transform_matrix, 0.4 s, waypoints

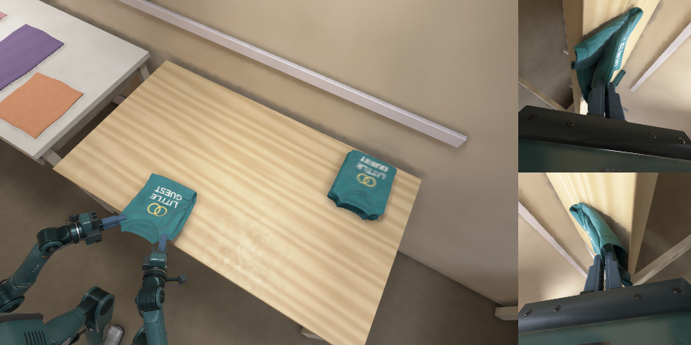R 488 -102 850, 78 49 -39, -44 -1 -90, 5. L 475 63 858, 79 -50 -36, 42 1 91, 4. Base. Camera 400 -482 1844, 42 20 -89, 48 -88 3
right matrix: 0.446 -0.439 0.780 0.488 -0.871 -0.013 0.491 -0.102 -0.205 -0.898 -0.389 0.850; gripper: 0.005
left matrix: 0.449 0.424 0.787 0.475 0.867 0.008 -0.499 0.063 -0.218 0.905 -0.364 0.858; gripper: 0.004
base: 0.000 0.000 0.000

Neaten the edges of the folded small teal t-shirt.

right matrix: 0.440 -0.451 0.776 0.478 -0.873 -0.012 0.488 -0.100 -0.211 -0.892 -0.399 0.840; gripper: 0.004
left matrix: 0.447 0.425 0.787 0.472 0.867 0.009 -0.498 0.064 -0.219 0.905 -0.364 0.854; gripper: 0.001
